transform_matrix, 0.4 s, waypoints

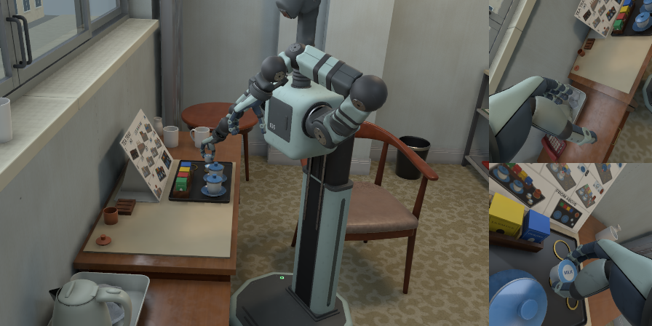R 125 -562 734, -1 1 -100, 38 -93 -1, 32, tips 13 17 105, 20 61 105, 6 61 106, -8 35 50. L 332 157 1155, -12 13 -98, -64 75 18, 70, tips 13 2 105, 17 -81 105, 3 -81 105, -11 -81 102. Base. Camera 1013 1326 1678, -45 -79 -42, -88 48 4
right matrix: 0.926 0.378 -0.008 0.125 0.378 -0.926 0.011 -0.562 -0.003 -0.013 -1.000 0.734; gripper: 0.032; thumb: 0.013 0.017 0.105; index: 0.020 0.061 0.105; middle: 0.006 0.061 0.106; ring: -0.008 0.035 0.050
left matrix: -0.762 -0.637 -0.117 0.332 -0.648 0.751 0.131 0.157 0.004 0.175 -0.985 1.155; gripper: 0.070; thumb: 0.013 0.002 0.105; index: 0.017 -0.081 0.105; middle: 0.003 -0.081 0.105; ring: -0.011 -0.081 0.102
base: 0.000 0.000 0.000

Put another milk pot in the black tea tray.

right matrix: 0.961 0.276 -0.005 0.050 0.276 -0.961 0.005 -0.609 -0.004 -0.006 -1.000 0.699; gripper: 0.017; thumb: 0.012 0.023 0.104; index: 0.019 0.059 0.105; middle: 0.006 0.058 0.105
left matrix: -0.762 -0.637 -0.117 0.332 -0.647 0.751 0.130 0.157 0.005 0.175 -0.985 1.156; gripper: 0.071; thumb: 0.012 0.003 0.105; middle: 0.004 -0.081 0.105; ring: -0.010 -0.081 0.102
